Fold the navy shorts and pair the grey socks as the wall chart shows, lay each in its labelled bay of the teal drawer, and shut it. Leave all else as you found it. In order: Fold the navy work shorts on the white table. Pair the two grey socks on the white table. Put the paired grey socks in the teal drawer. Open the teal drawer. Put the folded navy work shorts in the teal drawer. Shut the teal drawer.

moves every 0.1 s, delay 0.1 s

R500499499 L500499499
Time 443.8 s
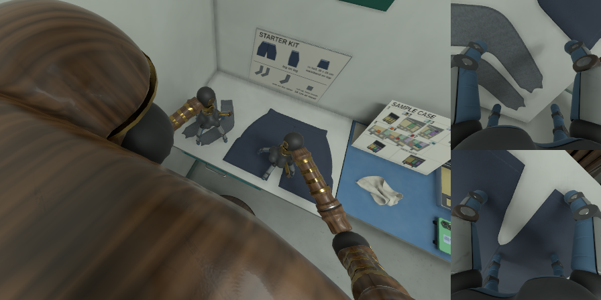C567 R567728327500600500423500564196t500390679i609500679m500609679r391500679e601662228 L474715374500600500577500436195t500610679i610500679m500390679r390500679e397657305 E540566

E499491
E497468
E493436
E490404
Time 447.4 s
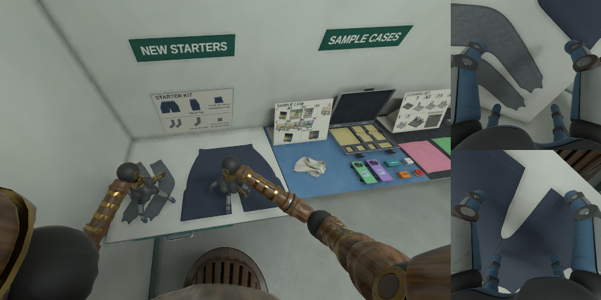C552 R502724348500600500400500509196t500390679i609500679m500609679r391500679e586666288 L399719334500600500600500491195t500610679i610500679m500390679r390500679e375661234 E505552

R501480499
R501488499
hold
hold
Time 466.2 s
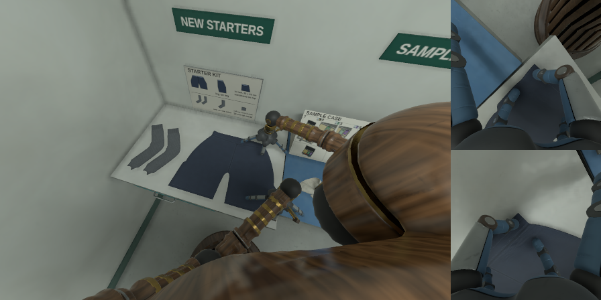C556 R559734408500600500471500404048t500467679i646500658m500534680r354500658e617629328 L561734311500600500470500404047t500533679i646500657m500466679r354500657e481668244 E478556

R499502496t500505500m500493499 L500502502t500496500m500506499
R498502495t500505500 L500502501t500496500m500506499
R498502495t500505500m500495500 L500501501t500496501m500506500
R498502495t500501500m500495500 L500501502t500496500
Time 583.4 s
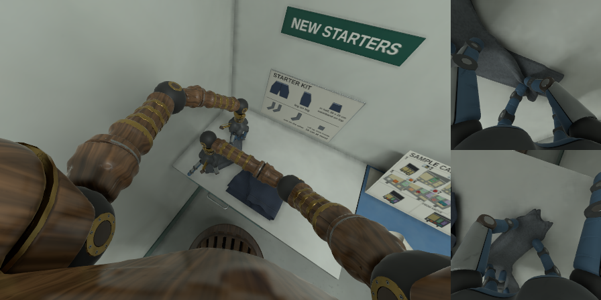C559 R475732363500600500457500590051t500465679i646500658m500535679r362500664e559658300 L515730415499600500411500546000t500508679i615500677m500490679r384500677e448600361 E510558

Rm501501501
Rr495500496
Rm500500501
Rr494500495
Rr495500496
Rr496500496
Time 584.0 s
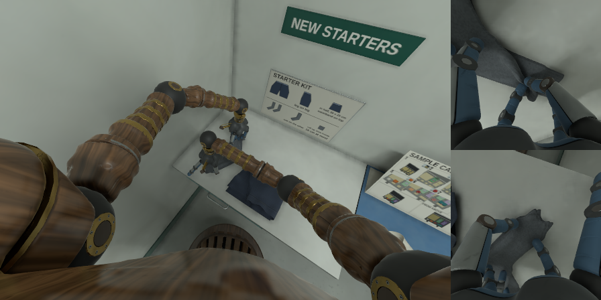C559 R475732363500600500457500590051t500465679i646500658m500535679r358500662e559658300 L515730415499600500411500546000t500508679i615500677m500490679r384500677e448600361 E510558

hold
Rr498500498
hold
R500497498
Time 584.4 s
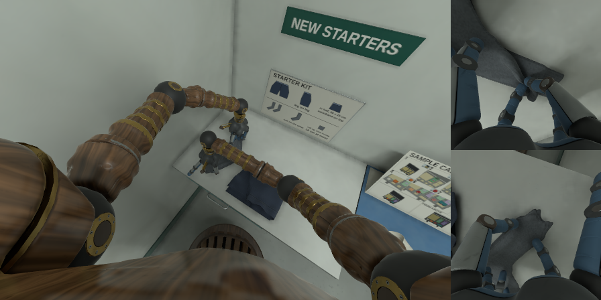C559 R475732363500600500457500590050t500465679i646500658m500535679r355500658e559658300 L515730415499600500411500546000t500508679i615500677m500490679r384500677e448600361 E510558

R500495498500501500500m500500499
R500492498
R499489498500502500500
R499486498500503500500 L500499499500500499500
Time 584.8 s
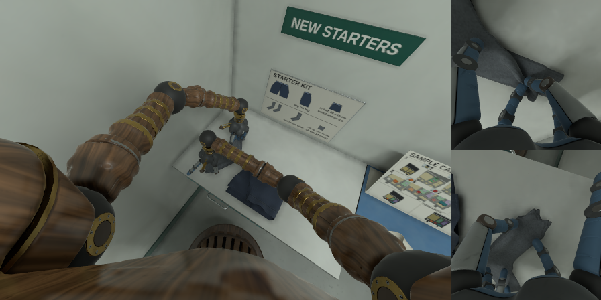C559 R475730362500600500458500591050t500465679i646500658m500535679r354500658e559658300 L515730415499600500411500546000t500508679i615500677m500490679r384500677e448600361 E510558

R498485498500503500500
R498488498500503500500
R499491498500503500500
R499495498500508500500
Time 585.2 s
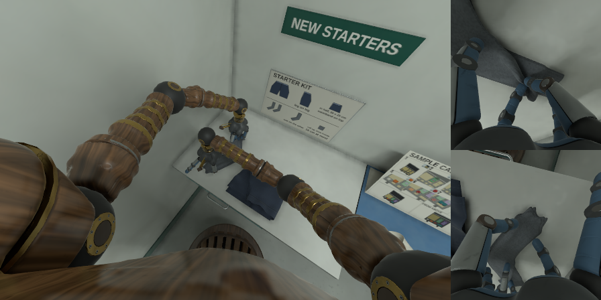C559 R474725362500600500462500593050t500465679i646500658m500535678r354500658e559657300 L515730415500600500411500546000t500508679i615500677m500489679r384500677e448601361 E510558

R499498497500514500500
R499500497500516500500
R499500498500517500500
R499499498500517500500
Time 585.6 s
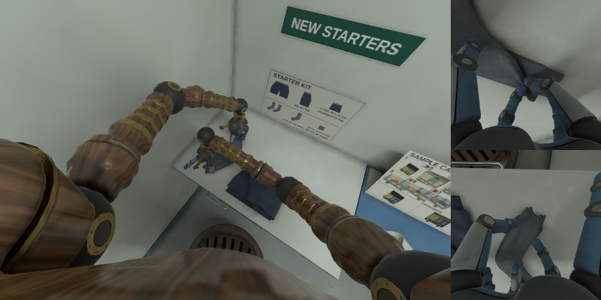C559 R474724361500600500482500598050t500465679i646500658m500535678r354500658e557659299 L515730415500600500411500546000t500508679i615500677m500489679r384500677e447601361 E510558

R499499497500517500500e497500499 L501499499500499500500
R499499497500517500500 L501499499500498500500
R499499498500516500500 L500500499500497500500
R498500497500516500500 L500500499500497500500
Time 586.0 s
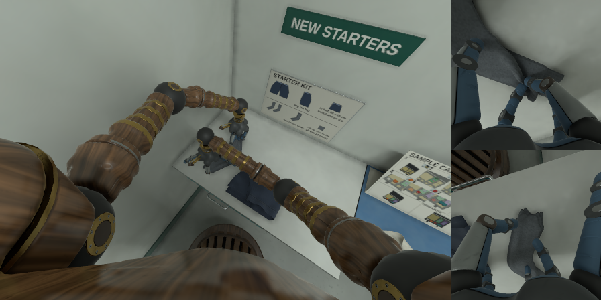C559 R473724361500600500506500600050t500465679i646500658m500535678r354500658e556660297 L516730415501600500410501544000t500508679i615500677m500489679r384500677e448601361 E510558

R498499497500517500500 L500499499501497500500
R499499498501517500500 L500499499501496500500
R499499498501517500500 L500500499500496500500
R499500497500517500500 L501500498500497500500e507502499
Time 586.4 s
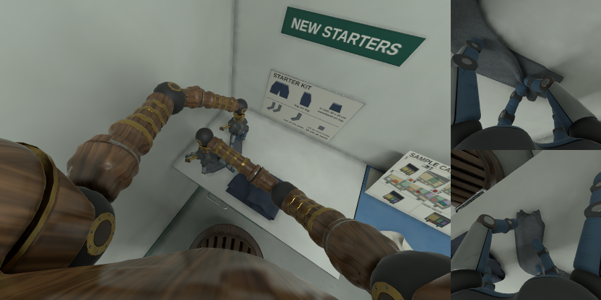C559 R472724360500600500535500594050t500465679i646500658m500535678r354500658e553661295 L515731415501600500408500539000t500508679i615500677m500489679r384500677e448601361 E510558

R499499498500516500500 L501500498500497500500
R499499497500516500500 L500500499500496500500
R499499497500517500500 L500500499500496500500
R499500497500517500500 L500500499500497500500
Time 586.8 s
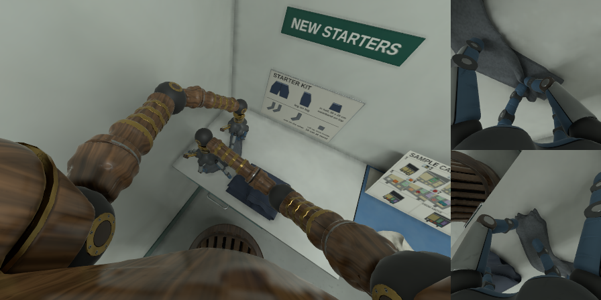C559 R471724359500600500558500581050t500465679i646500658m500535678r354500658e551662292 L515731415501600500406501534000t500508679i615500677m500489679r384500677e448601361 E510558

R499500498501517500500 L500500499500497500500
R499499498501517500500e498500500 L500501499500496500500
R499499498500516500500 L500501499501496500500
R500499498500514500500
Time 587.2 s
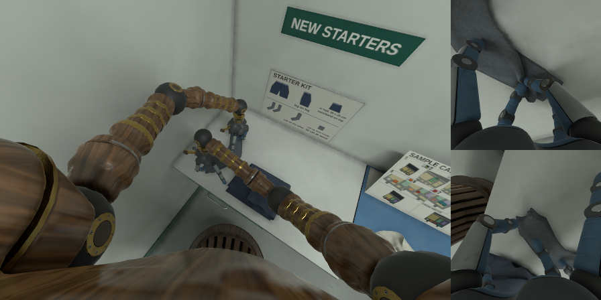C559 R471724359500600500578500563050t500465679i646500658m500535678r354500658e549664291 L515732416501600500404501528000t500508679i615500677m500489679r384500677e448601361 E510558

R499499498500511500500 L500500499500498501500
R499499498500508500500
R500500498500506500500 L500501499500499500500
hold
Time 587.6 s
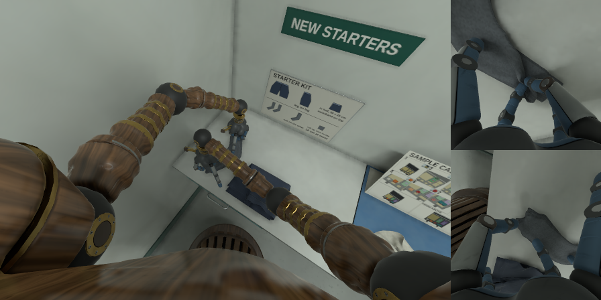C559 R470724359500600500587500550050t500465679i646500658m500535678r354500658e548664290 L515732416500600500403500526000t500508679i615500677m500489679r384500677e449602361 E510558

R501499499501501500500 L500500499
hold
R501499499500500500500
hold
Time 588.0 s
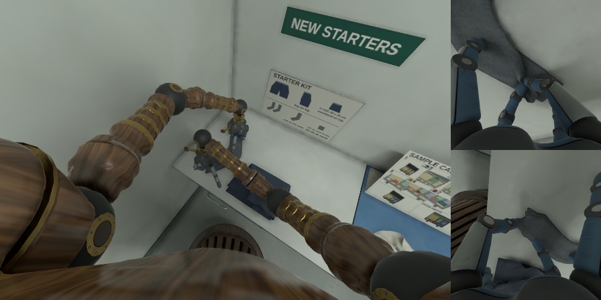C559 R470724359500600501588500548050t500465679i646500658m500535678r354500658e548664289 L515732416501600500403501526000t500508679i615500677m500489679r384500677e449602361 E510558

L500499499
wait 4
L500499499
hold
hold
Lm500542465
Lt500482485i508500496m500528477r492500496
Lt500507496i520500489m500500493r483500491
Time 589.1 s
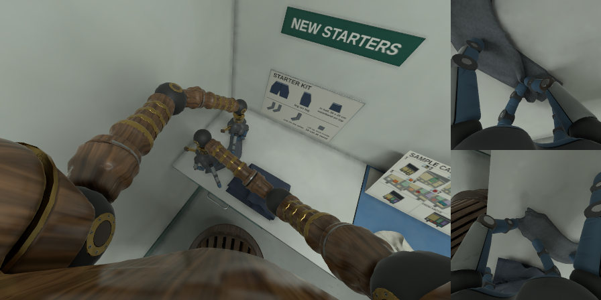C559 R470724359500600500588500548050t500465679i646500658m500535678r354500658e548664289 L515732416501600500403501526000t500508679i616500677m500489679r384500677e448601361 E510558

Lt500522500i520500488m500478499r478500487
Lt500522501i516500489m500473502r481500487
Lt500521502i514500490r485500489
Lt500509501m500488502
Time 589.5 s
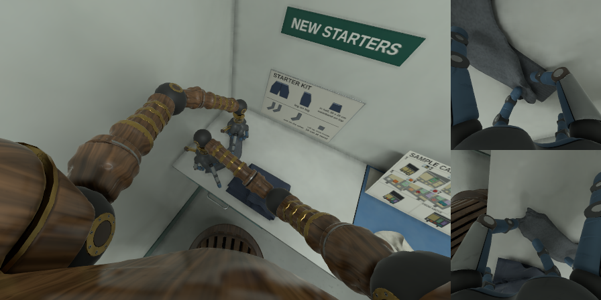C559 R470724359500600500588500548050t500465679i646500658m500535678r354500658e548664289 L515732416501600500403501526039t500529678i638500664m500470678r361500663e448601361 E510558

Lt500503501i506500495m500496501
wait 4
Lm500500501
hold
hold
Lm500501500
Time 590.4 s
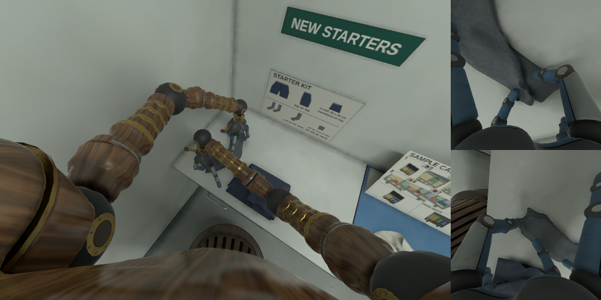C559 R470724359500600500588500548050t500465679i646500658m500535678r354500658e548664289 L515732416501600500403501526051t500535679i646500657m500464679r354500658e448601361 E510558

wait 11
Lm500500499
hold
hold
hold
L501497498
L500495499m500500501
L500492500500499500500
L500489499
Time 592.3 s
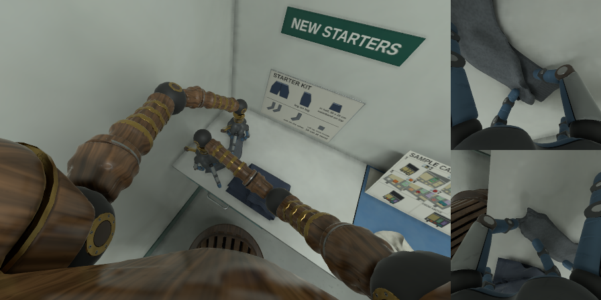C559 R470724359500600500588500548050t500465679i646500658m500535678r354500658e548664289 L515731416501600500403501526050t500535679i646500657m500465678r354500658e448601361 E510558

L500487499
L500486499500500501500
L500486500
L501488500500499501500
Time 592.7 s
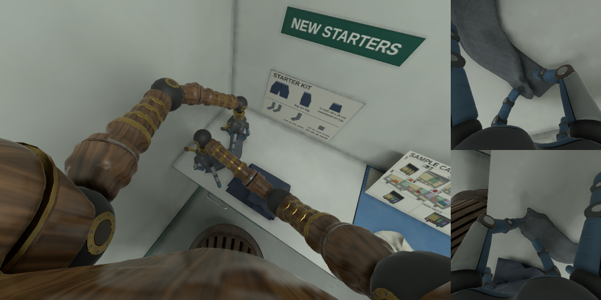C559 R470724359500600500588500548050t500465679i646500658m500535678r354500658e548664289 L515726416500600500403500525050t500535679i646500657m500465679r354500658e446597362 E510558

L502490502500497500500
L504491504500495500500
L505492507500494500500e512499499
L507492509500494500500
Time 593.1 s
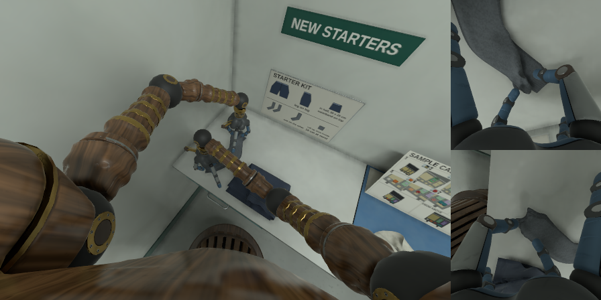C559 R470724359500600500588500548050t500465679i646500658m500535678r354500658e548664289 L515722417500600500402500522050t500535679i646500657m500465679r354500658e446595363 E510558

L508493509500495500500
L507496508500496500500
L505497506501497500500
L503498504501498500500
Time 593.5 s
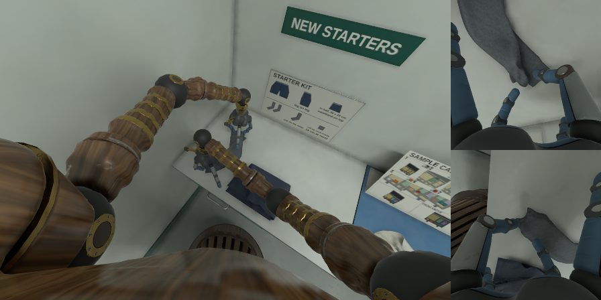C559 R470724359500600500588500548050t500465679i646500658m500535678r354500658e548664289 L518720422500600499401500513050t500535679i646500657m500465679r354500658e451595362 E510558

L502498502
L501499500
hold
hold
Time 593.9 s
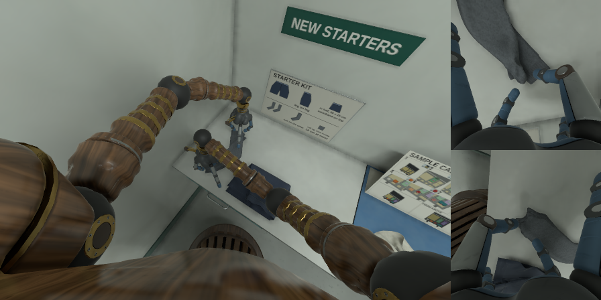C559 R470724358500600500588500548050t500465679i646500658m500535678r354500658e548664289 L519719424500600500401500511050t500535679i646500657m500465679r354500658e453596362 E510558

L503499498500501500500
L505500498500503500500
L508502497500506501500
L510503497500508501500
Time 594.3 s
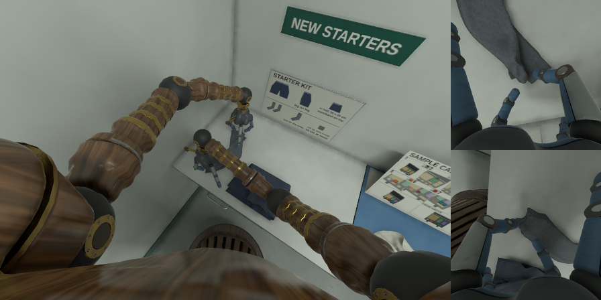C559 R470724358500600500588500548050t500465679i646500658m500535678r354500658e548664289 L520720423500600500401500513050t500535679i646500657m500465679r354500658e454596362 E510558

L511504498500509500500
L510505498501510500500
L507507498501510500500
L505509498500509500500
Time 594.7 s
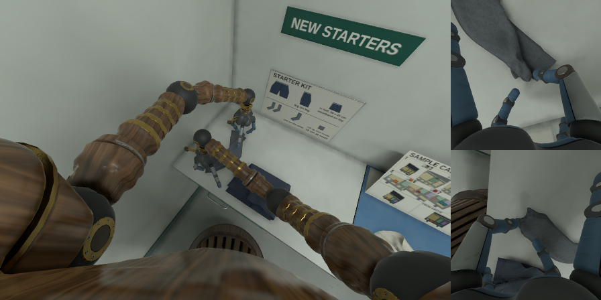C559 R470724358500600500588500548050t500465679i646500658m500535678r354500658e548664289 L524722423499600500404499527050t500535679i646500657m500465679r354500658e459600360 E510558

L502510498500506500500
L500510498501503500500
L500510498501502500500
L500508498
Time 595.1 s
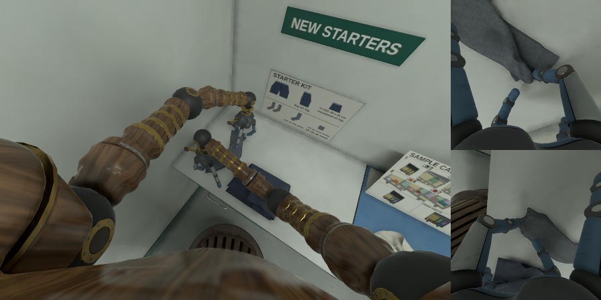C559 R470724358500600500588500548050t500465679i646500658m500535678r354500658e548664289 L526727423499600500407499536050t500535679i646500657m500465679r354500658e463604357 E510558

L500506499500501500500
L500505498
L500502498
hold
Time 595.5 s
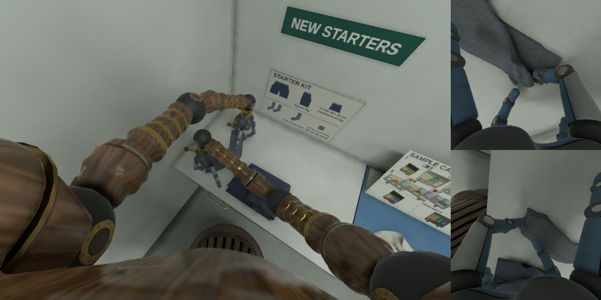C559 R470724358500600500588500548050t500465679i646500658m500535678r354500658e548664289 L526731423499600499407500538050t500535679i646500657m500465679r354500658e465608356 E510558

hold
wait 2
Lt500496500m500504500
Lt500494500m500506500
Lt500494500m500506500
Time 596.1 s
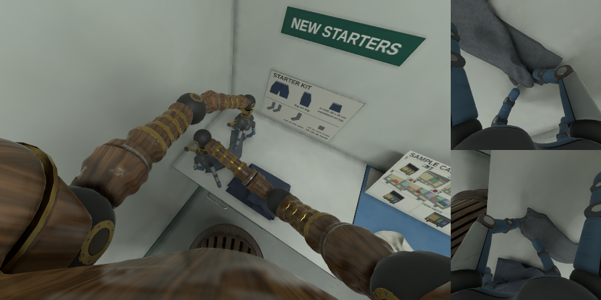C559 R470724358500600500588500548050t500465679i646500658m500535678r354500658e548664289 L526731423499600500407499538048t500534679i646500657m500466679r354500658e465608355 E510558

Lt500494500m500506500
Lt500494500m500506500
Lt500494500m500506500
Lt500494499m500506499
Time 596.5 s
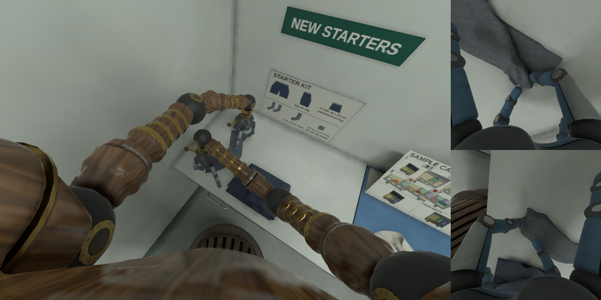C559 R470724359500600500588500548050t500465679i646500658m500535678r354500658e548664289 L526731423499600500407499538030t500525679i646500657m500474680r354500658e465608355 E510558

Lt500494499m500507499
Lt500495500m500506500
Lt500496500m500505500
Lt500495500m500505500
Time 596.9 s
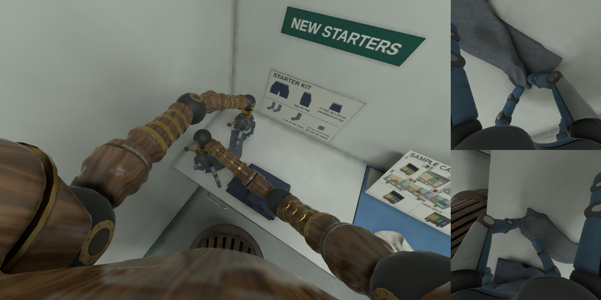C559 R470724359500600500588500548050t500465679i646500658m500535678r354500658e548664289 L526731423499600500407499538018t500518679i646500657m500481679r354500658e465608355 E510558

Lt500495500m500506500
Lt500495500m500506500
Lt500495500m500506499
Lt500495500m500507499
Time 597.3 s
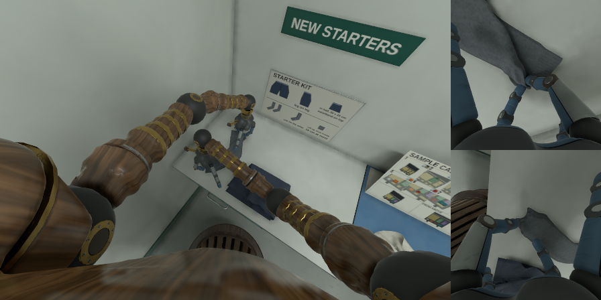C559 R470724358500600500588500548050t500465679i646500658m500535678r354500658e548664289 L526731423499600500407499538004t500511679i646500657m500488680r354500658e465608355 E510558

Lt500495500m500507501
Lt500494499m500508501
Lt500491500m500509499
Lt500489495i499500501m500516492r501500501
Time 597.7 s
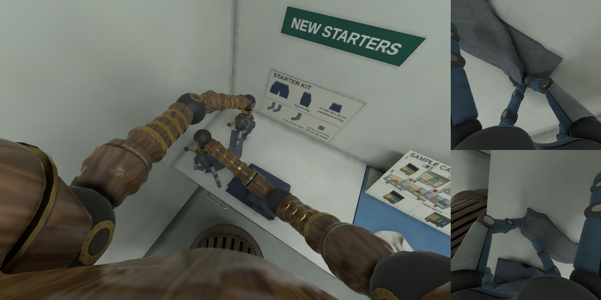C559 R470724359500600500588500548050t500465679i646500658m500535678r354500658e548664289 L526731423499600500407499538000t500509681i646500657m500489684r354500658e465608355 E510558

Lt500478485i494500505m500536478r506500505
Lt500468475i492500506m500552462r507500506
Lt500465473i492500506m500555458r508500506
Lt500465474i492500506r508500506
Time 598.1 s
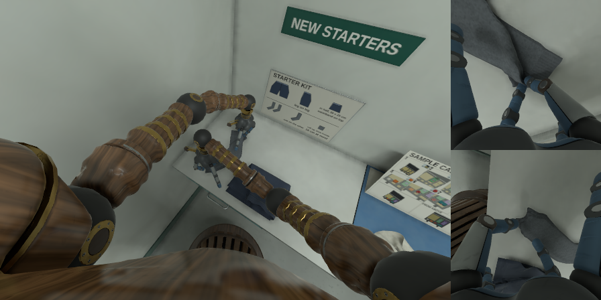C559 R470724359500600500588500548050t500465679i646500658m500535678r354500658e548664289 L526731423499600500407499538000t500509681i640500662m500491683r360500663e465608355 E510558

Li492500505r508500506
Li492500505r508500505
Li492500505r508500505
Li493500504r508500505
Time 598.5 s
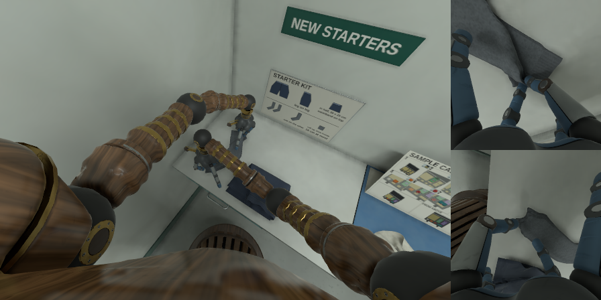C559 R470724359500600500588500548050t500465679i646500658m500535678r354500658e548664289 L526731423499600500407499538000t500510682i630500669m500492683r370500670e465608355 E510558

Li493500504r508500505
Li493500504r508500504
hold
Li494500503r504500502
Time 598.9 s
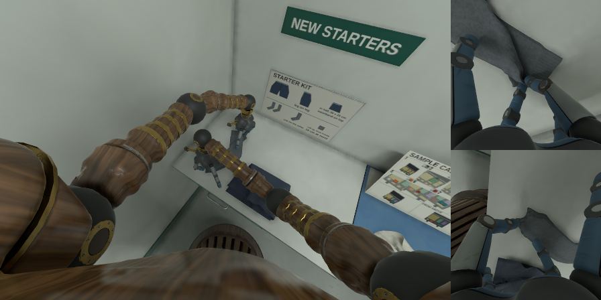C559 R470724358500600500588500548050t500465679i646500658m500535678r354500658e548664289 L526731423499600500407499538000t500510682i622500674m500492683r380500675e465608355 E510558

Li495500503r504500501
Lr503500501
hold
hold
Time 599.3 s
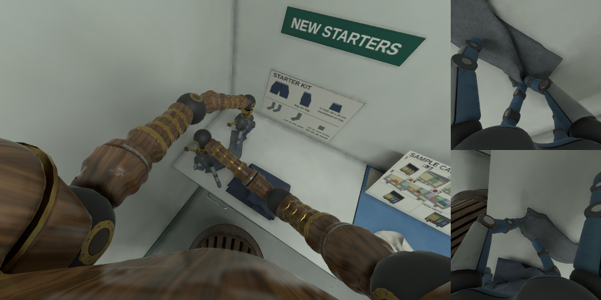C559 R470724359500600500588500548050t500465679i646500658m500535678r354500658e548664289 L526731423499600500407499538000t500510682i617500677m500492683r384500677e465608355 E510558

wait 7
L500497498
L499495498
L498492498501499499500e498494503
L498490498500498499500e497492503
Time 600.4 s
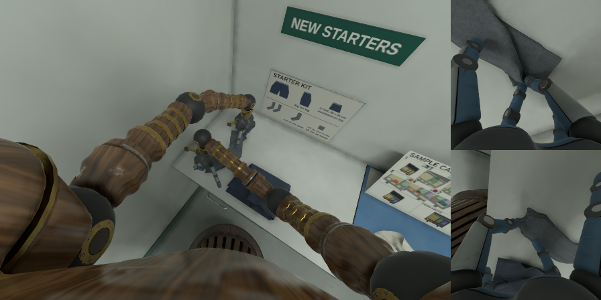C559 R470724358500600500588500548050t500465679i646500658m500535678r354500658e548664289 L525730423499600500407500537000t500510682i616500677m500492683r384500677e464607356 E510558

L496489498500498500500
L495489499500498500500
L494489499500498500500
L493490499500497500500
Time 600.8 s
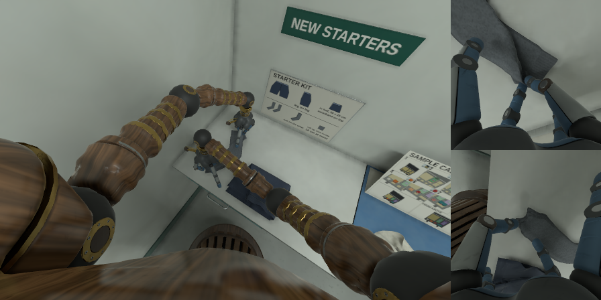C559 R470724358500600500588500548050t500465679i646500658m500535678r354500658e548664289 L524726423500600500406500535000t500510682i616500677m500492683r384500677e460602359 E510558

L493491499500497500500
L492493500500496500500
L491494500499495500500
L491494500499495500500
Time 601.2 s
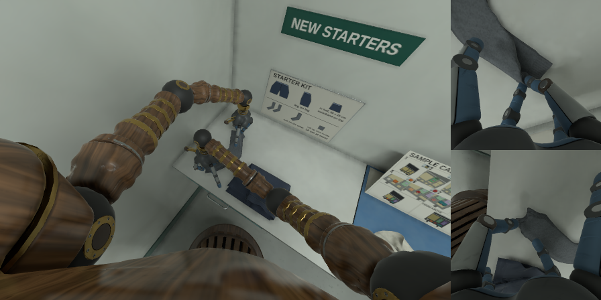C559 R470724359500600500588500548050t500465679i646500658m500535678r354500658e548664289 L521723424500600501405500530000t500510682i616500677m500492683r384500677e455599361 E510558

L489494500500494500500
L487495501500494500500
L487495502500494500500
L486496502500494500500
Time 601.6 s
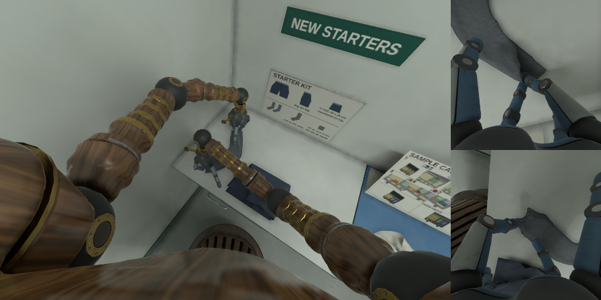C559 R470724358500600500588500548050t500465679i646500658m500535678r354500658e548664289 L515721424500600500402500520000t500509682i616500677m500492683r384500677e450597362 E510558

L487497502500495500500e496498501
L489498501500496500500
L492498501500496500500
L494498501
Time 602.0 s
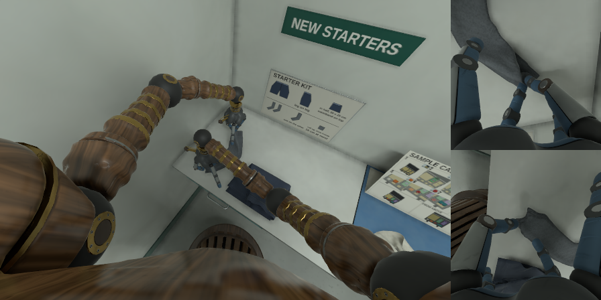C559 R470724358500600500588500548050t500465679i646500658m500535678r354500658e548664289 L510720426500600500401500513000t500509682i616500677m500492683r384500677e446595363 E510558

hold
hold
L500499498
hold
hold
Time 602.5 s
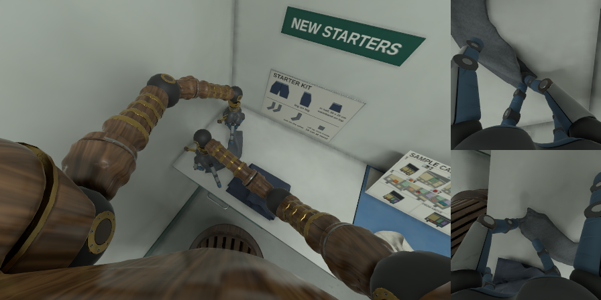C559 R470724358500600500588500548050t500465679i646500658m500535678r354500658e548664289 L508720426500600500401500512000t500509682i616500677m500492683r384500677e444595363 E510558

hold
L501500499501499500500
L501502500
L500505500
L500506500500499501500
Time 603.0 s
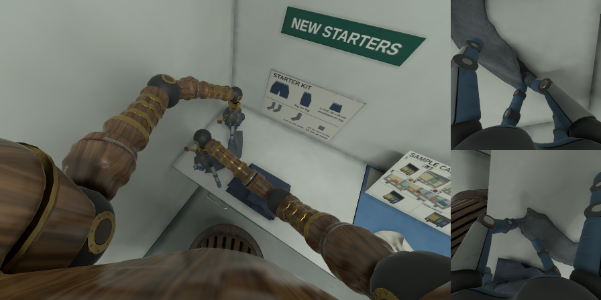C559 R470724358500600500588500548050t500465679i646500658m500535678r354500658e548664289 L508721427501600501401500511000t500509682i616500677m500492683r384500677e444595363 E510558

L502507501
L503508501500499500500
L503508501
L505508502501499500500
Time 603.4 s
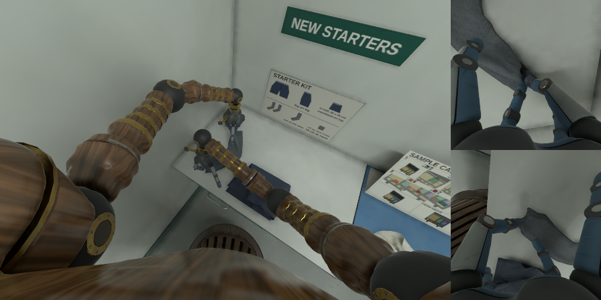C559 R470724358500600500588500548050t500465679i646500658m500535678r354500658e548664289 L509725428500600500400500509000t500509682i616500677m500492683r384500677e448599361 E510558

L508508501
L511507500500499500500
L513505499
L513505498501499500500
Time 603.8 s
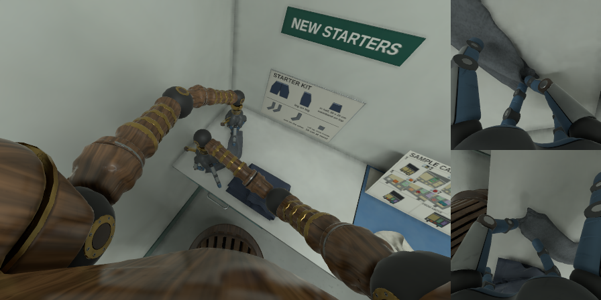C559 R470724358500600500588500548050t500465679i646500658m500535678r354500658e548664289 L513728429500600500400500508000t500509682i616500677m500492683r384500677e454604359 E510558

L512503498501499500500
L510502497
L509501497
L507501498
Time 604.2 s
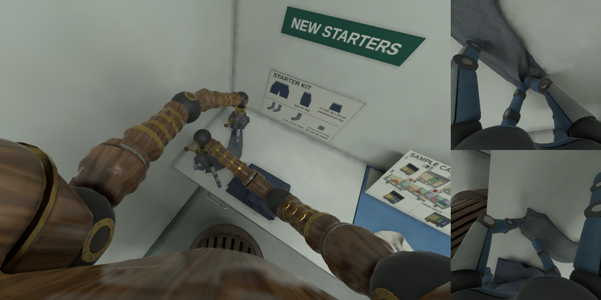C559 R470724358500600500588500548050t500465679i646500658m500535678r354500658e548664289 L517730429500600500400500507000t500509682i616500677m500492683r384500677e461607357 E510558

L506500497
L504499497
hold
hold
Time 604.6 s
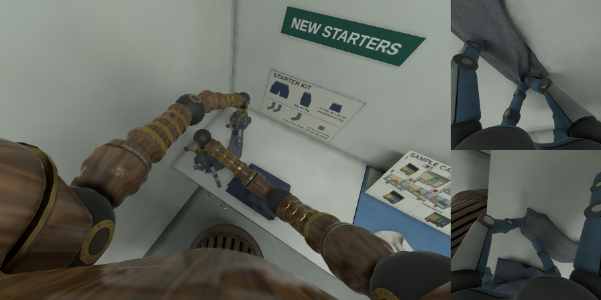C559 R470724358500600500588500548050t500465679i646500658m500535678r354500658e548664289 L519731429500600500400500507000t500509682i616500677m500492683r384500677e464609355 E510558

hold
hold
L500498497
hold
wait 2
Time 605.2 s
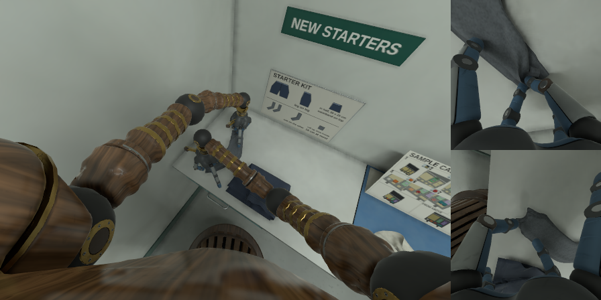C559 R470724358500600500588500548050t500465679i646500658m500535678r354500658e548664289 L520731428500600500400500507000t500509682i616500677m500492683r384500677e464609355 E510558

Lt500466475i501500499m500551461r499500500
Lt500482485i510500495m500531478r490500495
Lt500508496i523500486m500499492r483500491
Lt500520499i522500486m500479496r474500483
Lt500523500i516500489m500474497r481500487
Li510500492m500475501r487500490
